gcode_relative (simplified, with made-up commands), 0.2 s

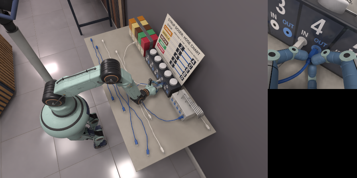R 676 -73 53, 90 28 -34, 23 -96 -16, 13, tips 0 -18 133, 6 3 127, -17 9 132. Base. Camera 246 -564 1086, 20 45 -87, 91 -40 -1

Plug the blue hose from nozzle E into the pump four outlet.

G91 G1 X-6.1 Y1.4 Z-2.6 A0.7 B-0.4 C-1.7 S10.9
M100 (thumb) 0.0 6.2 0.1
M100 (index) 2.7 1.9 6.0
M100 (middle) 4.3 -2.1 0.0
